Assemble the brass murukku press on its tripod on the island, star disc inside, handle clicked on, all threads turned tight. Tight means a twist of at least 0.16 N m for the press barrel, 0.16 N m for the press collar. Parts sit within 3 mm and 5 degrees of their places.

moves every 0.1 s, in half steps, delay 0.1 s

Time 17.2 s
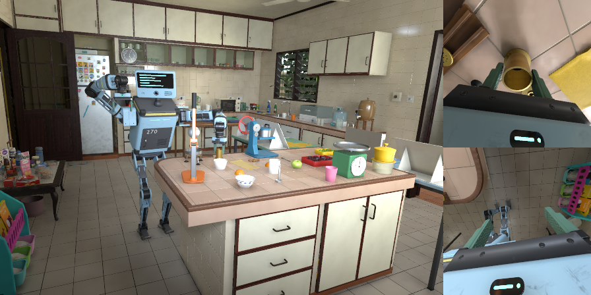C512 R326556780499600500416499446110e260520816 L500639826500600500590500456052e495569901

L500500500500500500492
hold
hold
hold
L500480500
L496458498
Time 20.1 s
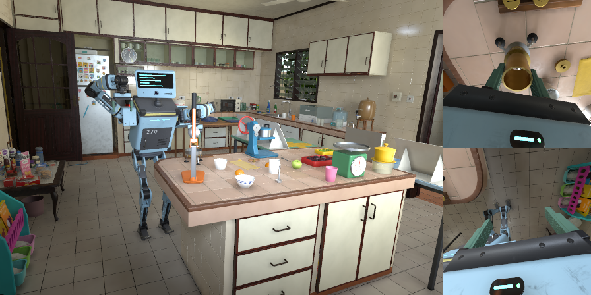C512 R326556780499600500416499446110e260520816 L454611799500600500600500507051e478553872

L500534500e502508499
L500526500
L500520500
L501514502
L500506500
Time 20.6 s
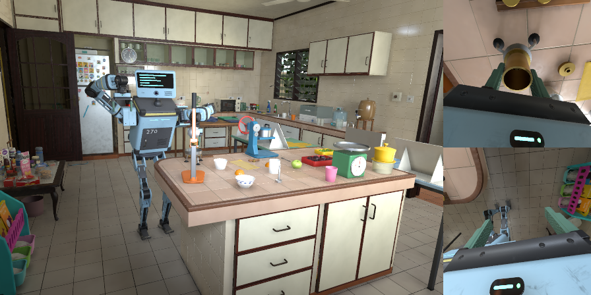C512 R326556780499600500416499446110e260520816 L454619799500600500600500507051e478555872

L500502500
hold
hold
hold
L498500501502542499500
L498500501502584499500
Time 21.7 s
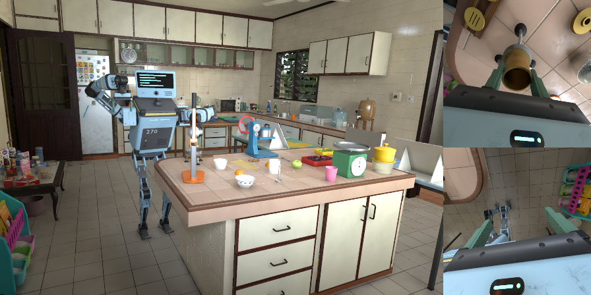C512 R326556780499600500416499446110e260520816 L454620800500600500570500429051e479559872

L500500500500602500500
L500500500502600499500e499508496
L500500500502600499500
L500500500501600502500
L499500498503602500500e499506498
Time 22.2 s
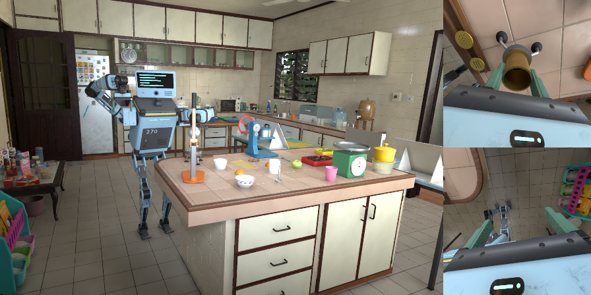C512 R326556780499600500416499446110e260520816 L454620800501600500484500401051e480562872

L500500497503602500500
L500500497503600500500
L500500497502600499500e499502498
L500500497502600499500
L500500497502600499500
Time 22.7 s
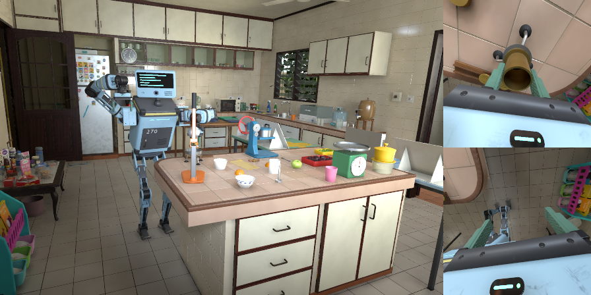C512 R326556780499600499416499446110e260520816 L454620800500600500407500464051e481564872

L500500497502594499500
L498500497502560499500
hold
hold
hold
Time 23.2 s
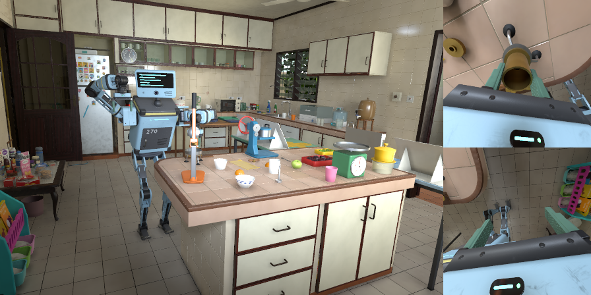C512 R326556780499600500416499446110e260520816 L454620800500600500402500517051e481566872

L498504497499500498510
hold
hold
L502500499
L503498500500476500500
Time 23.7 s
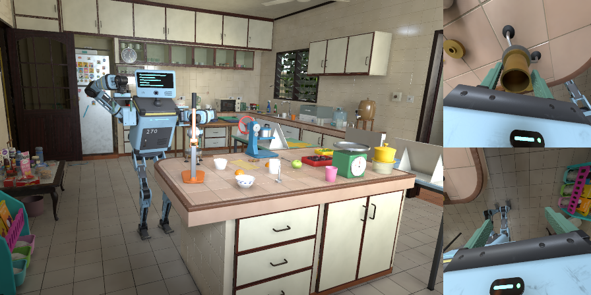C512 R326556780499600500416499446110e260520816 L454620799500600500402500518061e481566871

L501500502500434500500
L500500500500404500500e498486501
L500500500500394500500
L500498500500392500500
L500498500499394498500
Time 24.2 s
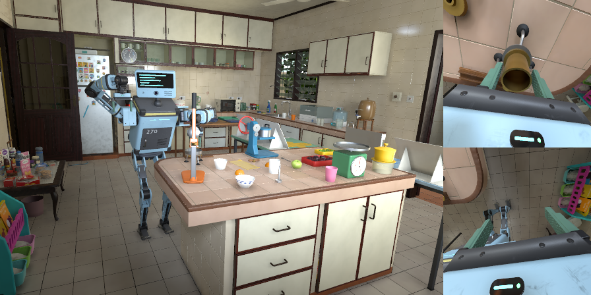C512 R326556780499600500416499446110e260520816 L454620800500600500420500440061e480564872

L500500500499394498500
L500500500500394500500e498488501
L500500500498392501500
L499500498497392500500
L498502501500394500500
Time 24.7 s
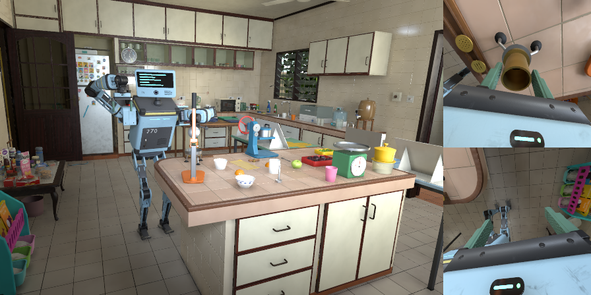C512 R326556780499600500416499446110e260519816 L454620799500600500497500400061e480561872

L500498500500394500500e496486501
L500500500500394500500
L500500500500394500500
L500494500499394498500
L500500500499392498500
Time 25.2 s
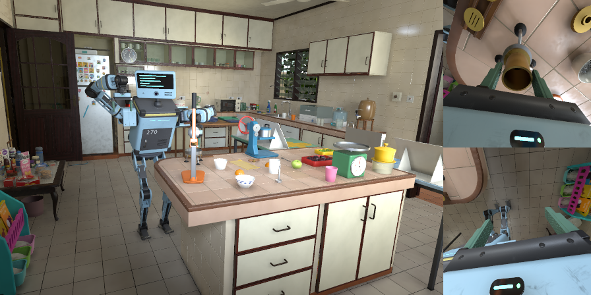C512 R326556780499600499416499446110e260521816 L454620800500600500587500451061e479559872

L500500500499392498500e497484502
L500500500500394500500
L500500500500394500500
L500502500500394500500e496488501
L500498500499394498500
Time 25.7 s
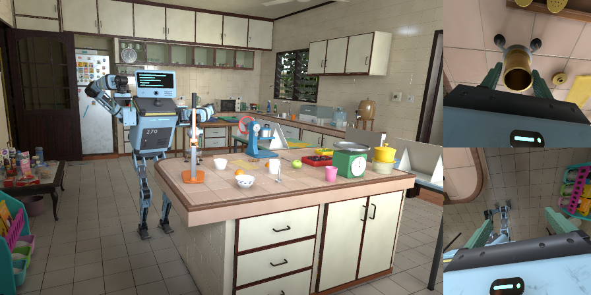C512 R326556780499600500416499446110e260520816 L454620800500600501593500538061e478556872

L500498500499394498500
L500500500499394498500e493482500
L502500499497392500500
L500500500498392501500
L500500500500394500500e491480502
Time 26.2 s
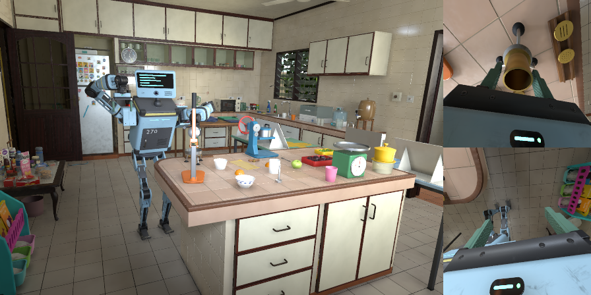C512 R326556780499600500416499446110e260520816 L454620799500600500509500600061e477551872

L500498500500394500500
L500500500500394500500
L500500500500418500500
L500500500500460500500
hold
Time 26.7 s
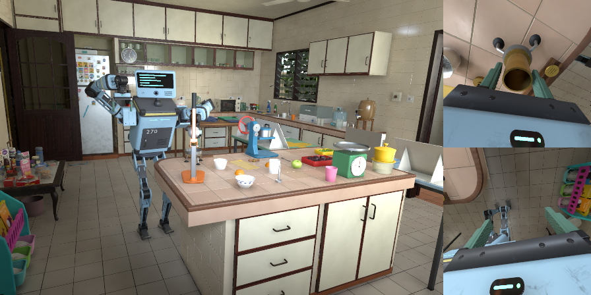C512 R326556780499600500416499446110e260520816 L454620799500600500437500578061e474547871

hold
L500500500500500500492
hold
hold
L500500500500500500492
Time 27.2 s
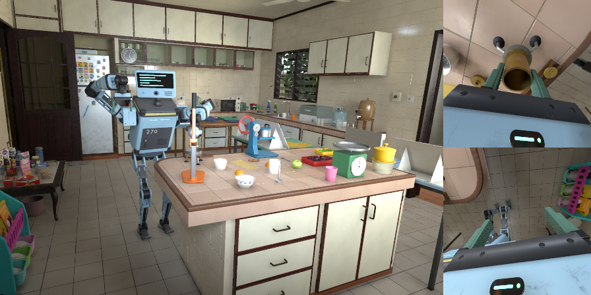C512 R326556780499600500416499446110e260520816 L454620799500600500437500577053e474547871

hold
hold
L502500499500524500500
L502500499500568500492
L500500500500598500500
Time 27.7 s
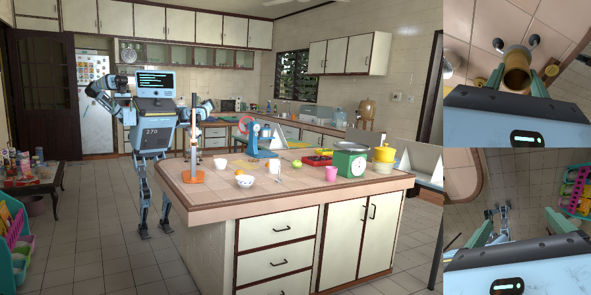C512 R326556780499600500416499446110e260520816 L454620800500600500447500585051e475548871

L502500499500606500500e506510501
L502500499500608500500
L502500499500608500500
L500500497501606502500
L500500497503606500500
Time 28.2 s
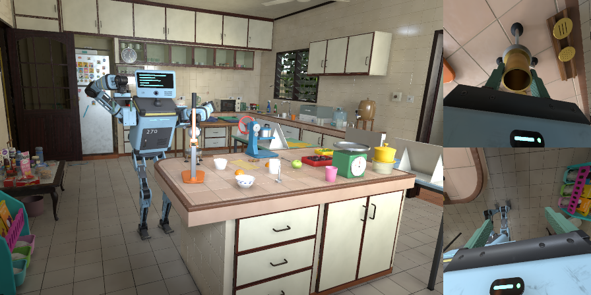C512 R326556780499600499416499446110e260520816 L454620800500600500551500586051e477553872

L500500497502608499500
L500500497502608499500
L500500497502606499500e500508497
L500500497502608499500
L499500498502608499500
